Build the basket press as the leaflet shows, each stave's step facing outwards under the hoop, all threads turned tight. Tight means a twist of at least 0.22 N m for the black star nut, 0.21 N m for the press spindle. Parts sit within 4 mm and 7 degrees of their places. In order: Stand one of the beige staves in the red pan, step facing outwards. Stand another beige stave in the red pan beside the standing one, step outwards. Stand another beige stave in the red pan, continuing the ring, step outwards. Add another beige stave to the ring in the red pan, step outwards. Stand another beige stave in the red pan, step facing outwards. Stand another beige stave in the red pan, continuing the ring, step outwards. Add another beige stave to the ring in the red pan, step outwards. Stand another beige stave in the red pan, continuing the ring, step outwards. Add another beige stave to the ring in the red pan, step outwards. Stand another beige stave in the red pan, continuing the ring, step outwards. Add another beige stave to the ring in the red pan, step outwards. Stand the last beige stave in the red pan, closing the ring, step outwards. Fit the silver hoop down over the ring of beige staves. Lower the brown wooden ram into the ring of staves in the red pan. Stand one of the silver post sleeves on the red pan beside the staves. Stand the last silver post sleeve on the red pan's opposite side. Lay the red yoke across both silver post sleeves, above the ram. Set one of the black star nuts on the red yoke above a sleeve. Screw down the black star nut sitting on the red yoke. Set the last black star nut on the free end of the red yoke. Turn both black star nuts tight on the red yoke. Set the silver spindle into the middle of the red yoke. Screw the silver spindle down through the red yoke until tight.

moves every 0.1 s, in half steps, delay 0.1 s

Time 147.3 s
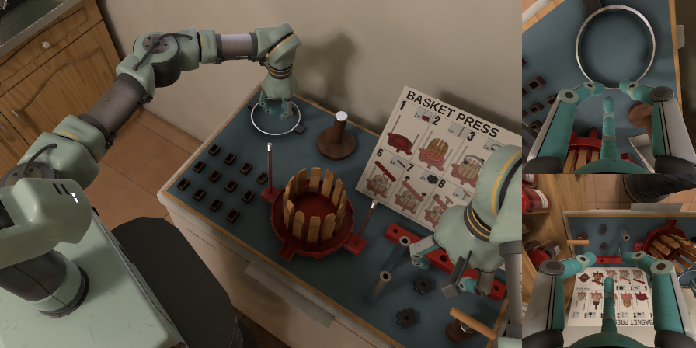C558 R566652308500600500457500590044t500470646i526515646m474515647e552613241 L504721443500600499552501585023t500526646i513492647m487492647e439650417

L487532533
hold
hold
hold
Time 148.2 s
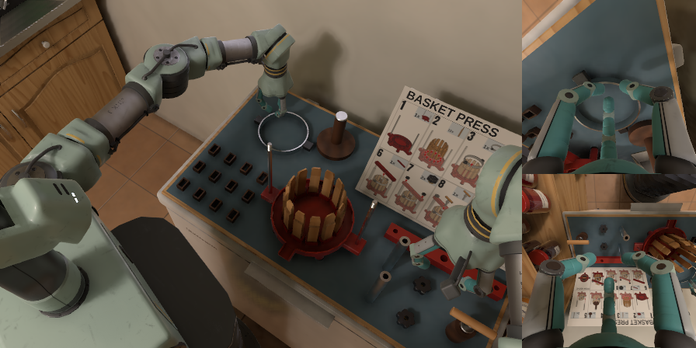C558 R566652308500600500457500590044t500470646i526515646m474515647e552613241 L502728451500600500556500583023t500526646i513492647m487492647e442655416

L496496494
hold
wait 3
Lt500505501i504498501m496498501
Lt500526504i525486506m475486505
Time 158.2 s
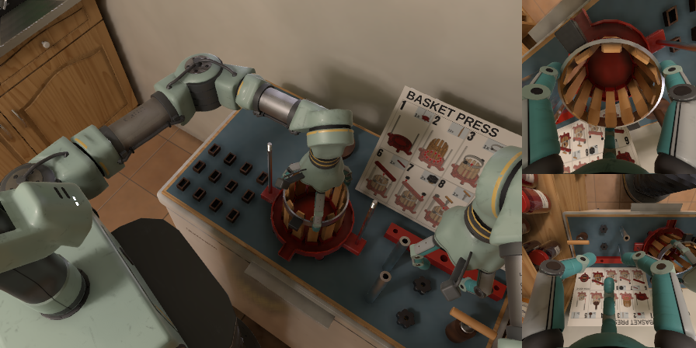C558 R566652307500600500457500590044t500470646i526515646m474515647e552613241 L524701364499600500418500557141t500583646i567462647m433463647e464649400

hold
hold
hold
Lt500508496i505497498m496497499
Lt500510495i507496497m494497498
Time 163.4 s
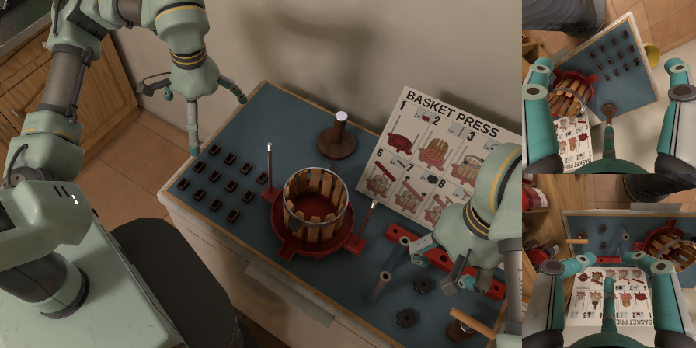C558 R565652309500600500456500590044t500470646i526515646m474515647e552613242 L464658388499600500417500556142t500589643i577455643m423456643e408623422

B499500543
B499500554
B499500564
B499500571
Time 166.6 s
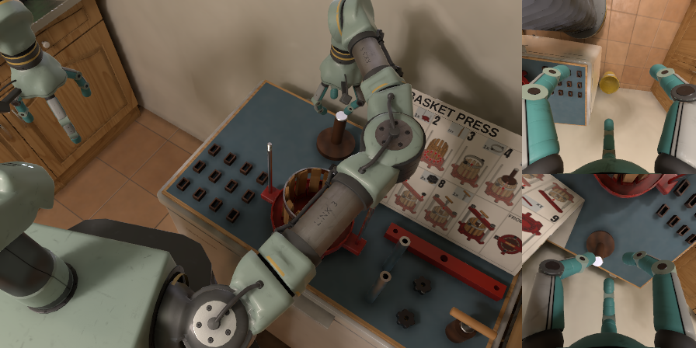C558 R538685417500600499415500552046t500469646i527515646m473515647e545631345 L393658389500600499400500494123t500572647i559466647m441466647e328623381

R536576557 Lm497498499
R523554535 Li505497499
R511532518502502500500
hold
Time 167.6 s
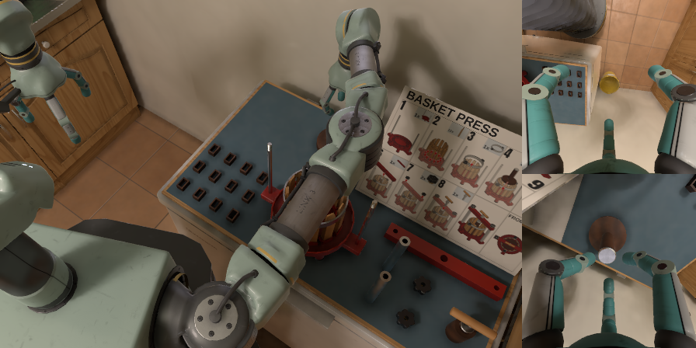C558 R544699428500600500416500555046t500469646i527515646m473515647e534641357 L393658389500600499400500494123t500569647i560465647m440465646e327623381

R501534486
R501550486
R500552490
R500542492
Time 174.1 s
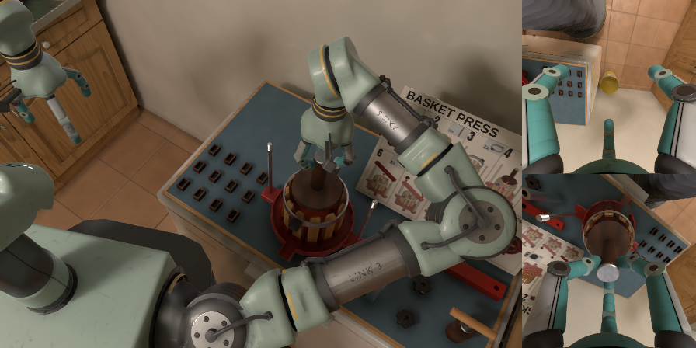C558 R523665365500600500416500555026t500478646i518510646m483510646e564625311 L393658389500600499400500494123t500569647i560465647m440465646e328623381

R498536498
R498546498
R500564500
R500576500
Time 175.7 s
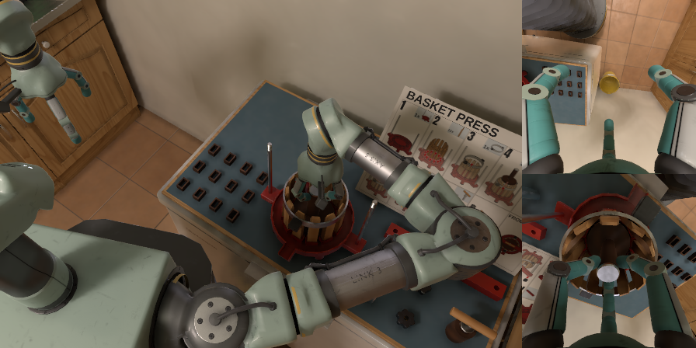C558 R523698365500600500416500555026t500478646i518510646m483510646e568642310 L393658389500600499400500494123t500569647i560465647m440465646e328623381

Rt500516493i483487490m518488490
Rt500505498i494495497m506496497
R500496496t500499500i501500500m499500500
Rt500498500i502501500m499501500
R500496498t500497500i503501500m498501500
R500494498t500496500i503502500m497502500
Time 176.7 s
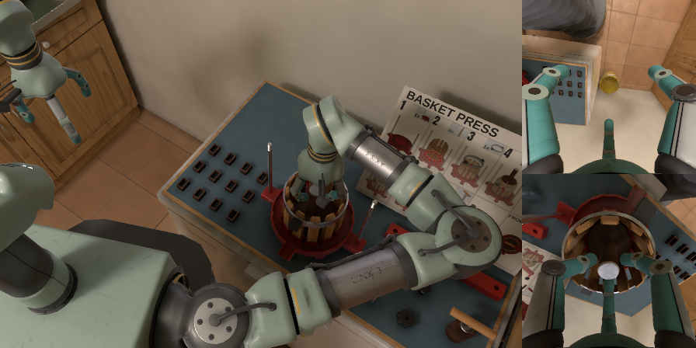C558 R523696365500600500416500554041t500471646i524514646m475514647e567641310 L393658389500600499400500494123t500569647i560465647m440465646e328623381

R494414496500414500500t500500501
R492412492500382500500i500500501e490440502
R492416488500360500500e490440498
R493418484500350500500e492440490
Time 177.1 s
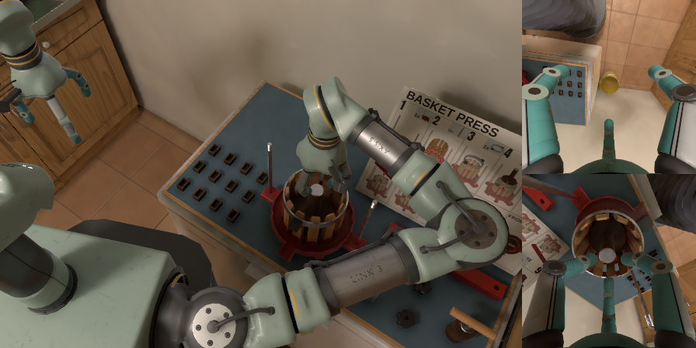C558 R523684365500600500401500512042t500471647i525514647m475514647e567635311 L393658389500600499400500494123t500569647i560465647m440465646e328623381

R495420480500346500500
R499424478500348500500
R499430478500362500500
R501438480500382500500
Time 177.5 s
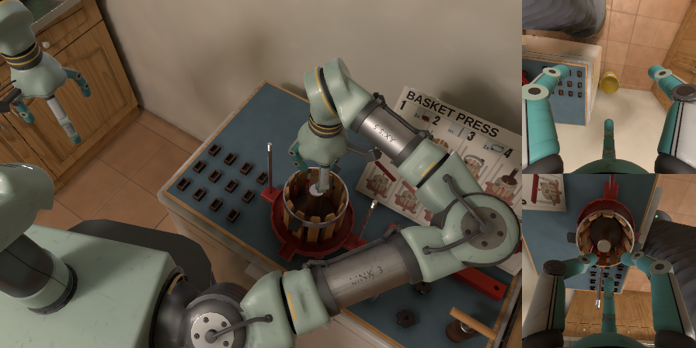C558 R522670362500600500428500431042t500471647i525514647m475514647e565624308 L393658389500600499400500494123t500569647i560465647m440465646e328623381

R499452482500414500500
R499468484500446500500
R500480488500472500500
hold
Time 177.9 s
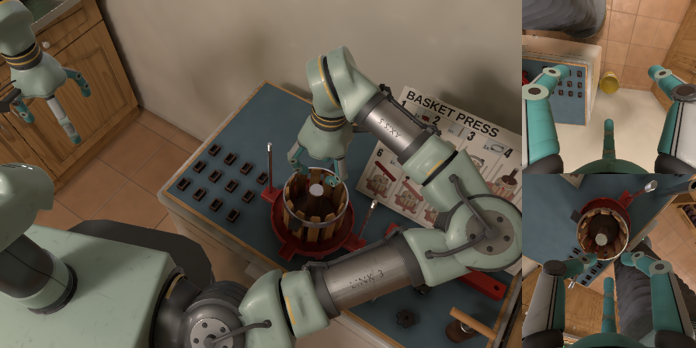C558 R522665360500600500459500409042t500471647i525514647m475514647e565621306 L393658389500600499400500494123t500569647i560465647m440465646e328623381

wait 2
R498498498
hold
B500500499
B500500491
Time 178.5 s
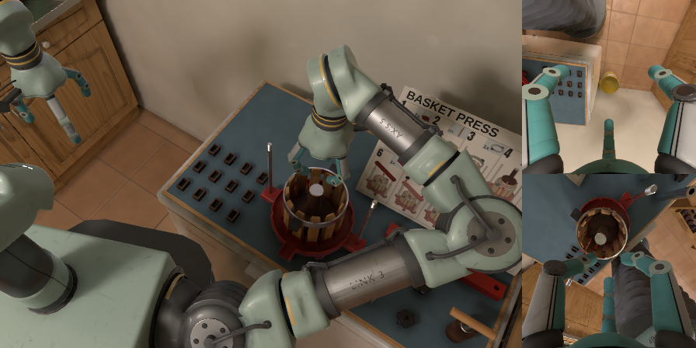C558 R522664359500600500460500408042t500471647i525514647m475514647e565621305 L393658389500600499400500494123t500569647i560465647m440465646e328623381

B501499476
B501498458
B501497444
B501497435
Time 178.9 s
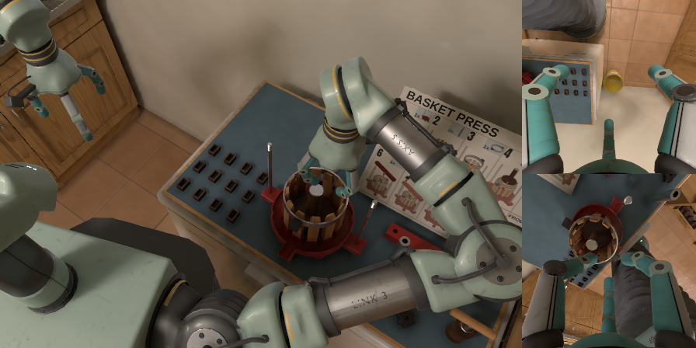C558 R528664351500600500453500412042t500471647i525514647m475514647e566621297 L402658391500600499400500502123t500569647i560465647m440465646e334623388

B501497432
B501497433
B501497439
B501498451
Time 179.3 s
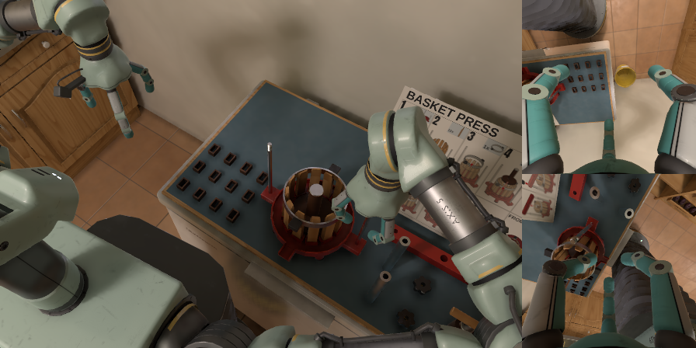C558 R541664329500600500436500423042t500471647i525514647m475514647e567621269 L425658394499600500402500522123t500569647i560465647m440465646e357623403

B501499466
B501500483
hold
hold
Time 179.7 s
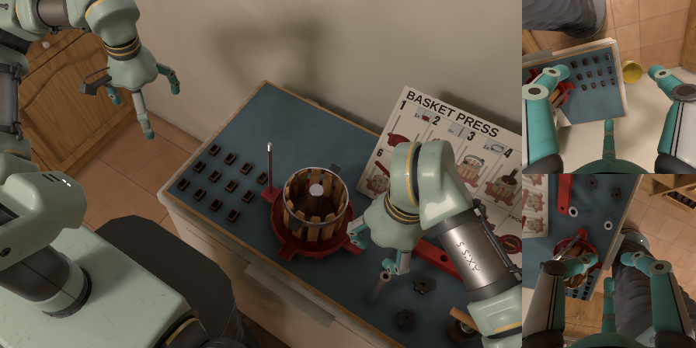C558 R545664319500600500430500429042t500471647i525514647m475514647e565621254 L435658393499600500405499530123t500569647i560465647m440465646e371623410

hold
hold
hold
hold
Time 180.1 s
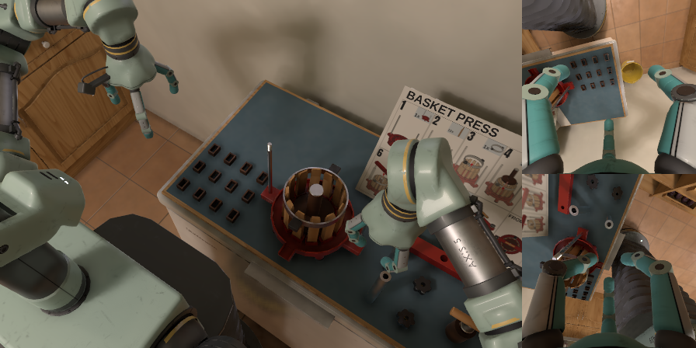C558 R545664320500600500430500429042t500471647i525514647m475514647e565621254 L435658394500600500405500530123t500569647i560465647m440465646e371623410

hold
hold
R504500504500496500500t500502500i499499500m502499500 Lt500497500i498501500m503502500
R514508511500490500500t500504499i495497499m504498499 Lt500488500i491505500m510506500
R533530523500474500500t500501500i499499500m502499500 Lt500488500i490506500m511507501
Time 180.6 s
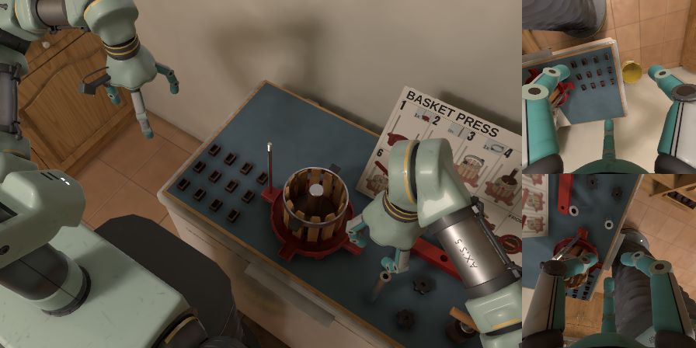C558 R545664320500600500430500428041t500472647i525514647m475514647e565621254 L435658394500600500405500530122t500569647i560465647m440465646e371623410

R549556536500456500500 Li490506500m505503501
R570584549500434500500t500499500i501501500 Lt500496500i496502500m505503500
R584602561500420500500 Lt500506500m502501500
R588606561502416500500 Lt500502501i493504500m509505500
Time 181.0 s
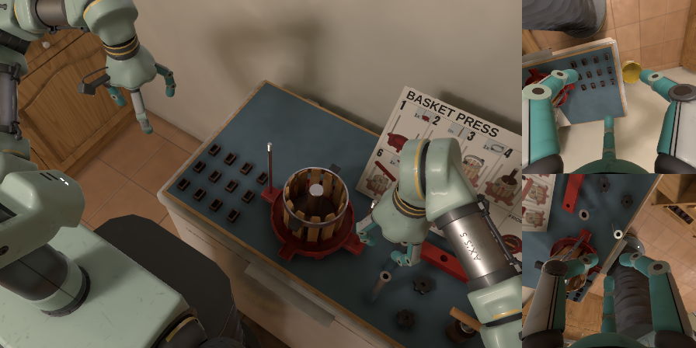C558 R552671325500600500445500416038t500473647i523513647m477513646e566623257 L435658394500600500405500530099t500557647i549472647m449471647e371623410

R582598555502422498500 Lt500498500i499501500m501501500
R564578540502442498500 Li497502500m503501500
R541558524502464498500 Lt500496499i502499500m498498500
R521534513502482498500
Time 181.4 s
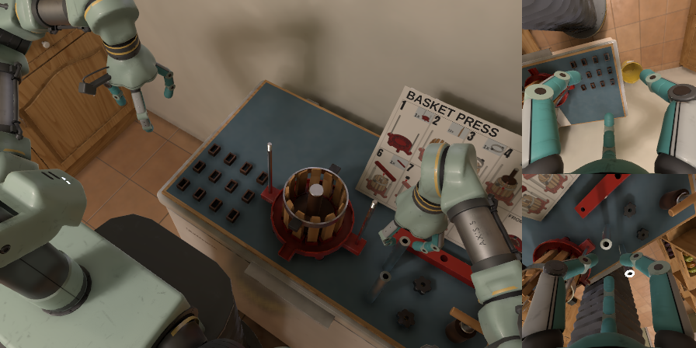C558 R565687334499600499483499401038t500473647i523513647m477513646e568629263 L435658394500600500405500530093t500557647i546473647m454474647e371623410

hold
hold
hold
hold
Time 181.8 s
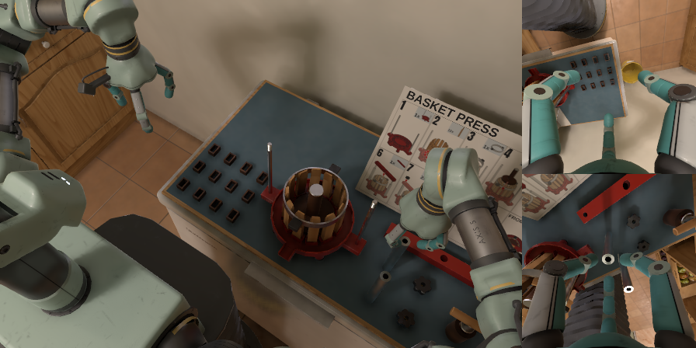C558 R568692336500600500491500400038t500473647i523513647m477513646e568631265 L435658394500600500405500530094t500555646i547473647m453472647e371623410

hold
R496506498500498500500
R496516498
R496534498
R496550498500498500500
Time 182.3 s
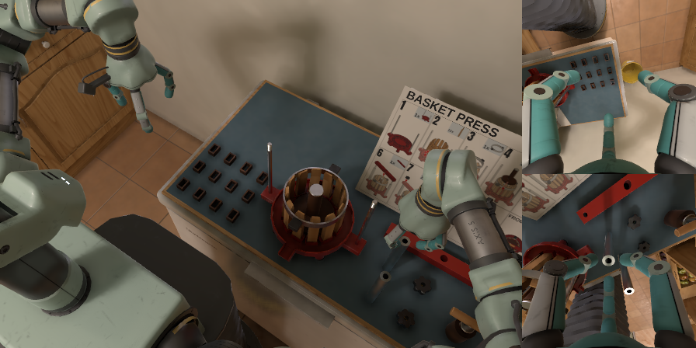C558 R567694336500600500492500400038t500473647i523513647m477513646e568632265 L435658394500600500405500530094t500555646i547473647m453472647e371623410

R496562498
R496566498
R498556498
R498542498
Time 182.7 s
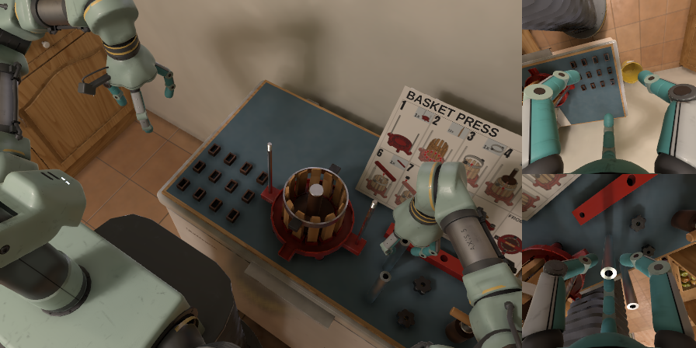C558 R567704336500600500493500400038t500473647i523513647m477513646e569637265 L435658394500600500405500530094t500555646i547473647m453472647e371623410

R498524498
hold
hold
hold
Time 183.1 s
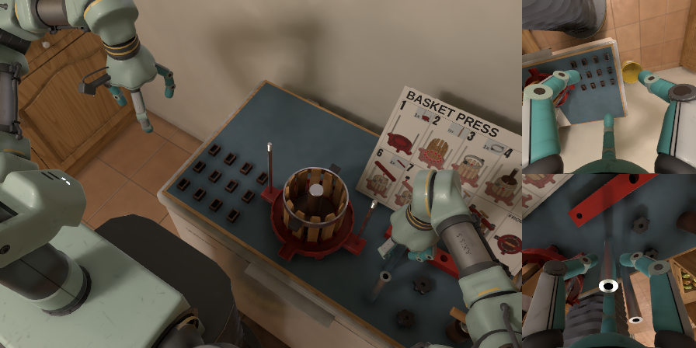C558 R567707336500600500493500400038t500473647i523513647m477513646e569639265 L435658394500600500405500530094t500555646i547473647m453472647e371623410

hold
Rt500505500i496497500m504498500
hold
Rt500505500i496497500m504498500
Rt500505500i495498500m504498500
Rt500505500i495498500m504498500
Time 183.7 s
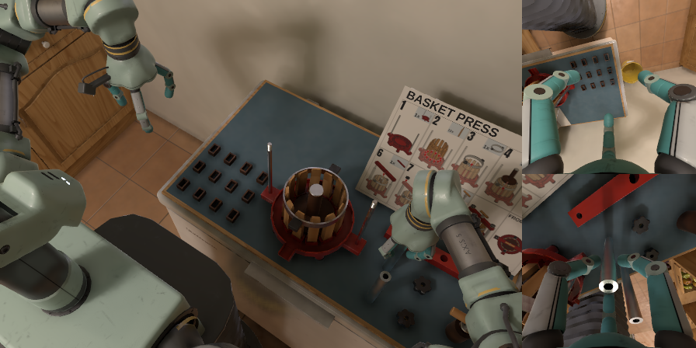C558 R567707336500600500493500400028t500478647i519511647m481511647e569639265 L435658394500600500405500530094t500555646i547473647m453472647e371623410

Rt500505500i495498500m504497500
Rt500505500i495497500m504497500
Rt500505500i495497500m504497500
Rt500504498i495497497m505497497
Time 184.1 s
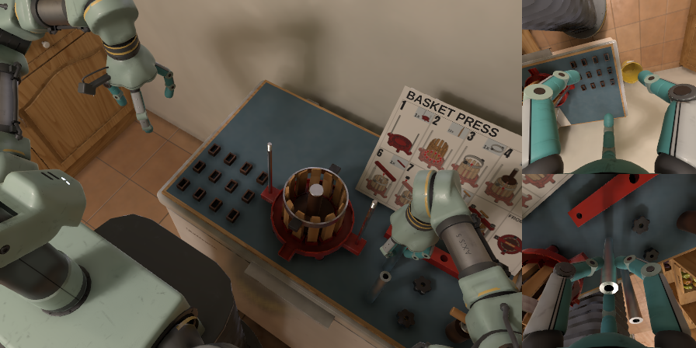C558 R567707336500600500493500400019t500483647i515509647m484509647e569639265 L435658394500600500405500530094t500555646i547473647m453472647e371623410

Rt500512493i485491490m515492491
Rt500519489i476486483m524487484
Rt500521488i475485482m526485482
R498488500m525485482
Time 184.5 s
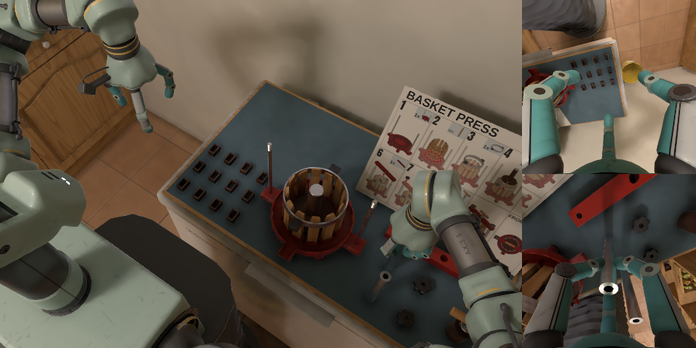C558 R567707336500600500493500400015t500485646i513508646m486508646e569639265 L435658394500600500405500530094t500555646i547473647m453472647e371623410

R498474500t500519489
R498444500500502500500i476487483
R496406500500506500500
R496368500500520500500
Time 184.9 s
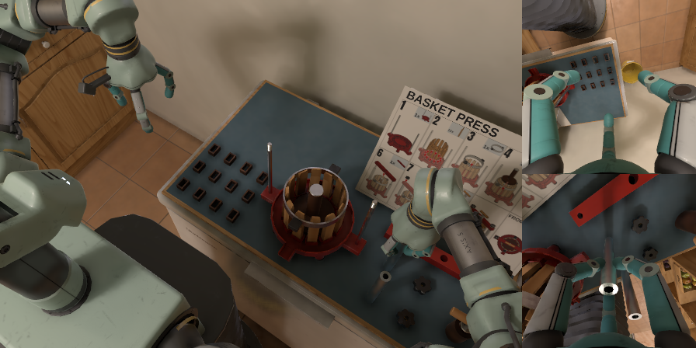C558 R567705336500600500493500400015t500485646i513507646m486508646e569637265 L435658394500600500405500530094t500555646i547473647m453472647e371623410

R494338500500544500500e484420507
R492320502500566500500
R488312504500580500500
R480310509500588500500
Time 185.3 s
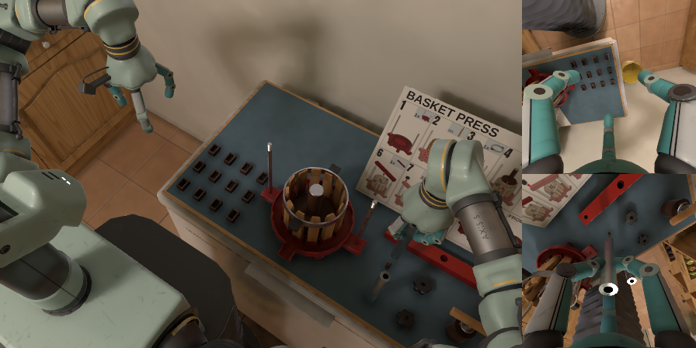C558 R567683336500600500475500403015t500485646i513507646m486508646e567627265 L435658394500600500405500530094t500555646i547473647m453472647e371623410

R471310515498590500500
R453320526498592500500
R431336541500590500500
R418372547500578500500
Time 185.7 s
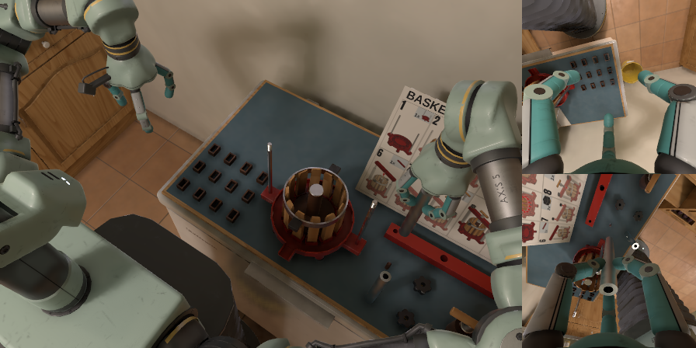C558 R563651339500600500429500429015t500485646i513507646m486508646e560608272 L435658394499600500405500530094t500555646i547473647m453472647e371623410

R414418547500558500500
R429464537500536500500
R455502522500520500500
R478518509
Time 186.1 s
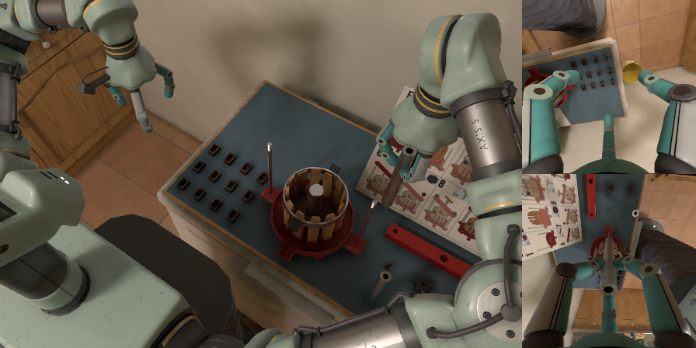C558 R552639346500600500412500453015t500485646i513507646m486508646e556603279 L434658394500600500405500530094t500555646i547473647m453472647e371623410

R492518502
hold
hold
hold
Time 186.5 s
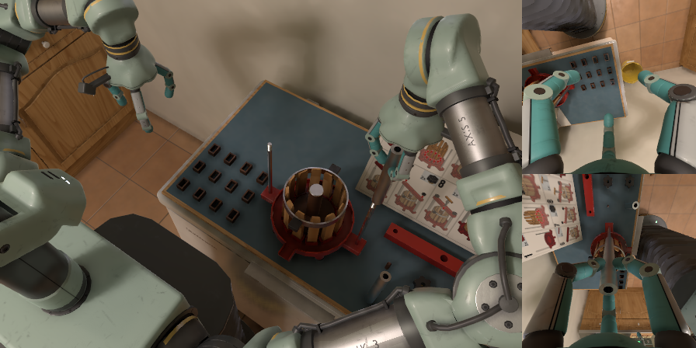C558 R549642347500600500410500457015t500485646i513507646m486508646e557604280 L435658394500600500405500530094t500555646i547473647m453472647e371623410

hold
R498498496
R500502492504500502500
R500506490i476488484
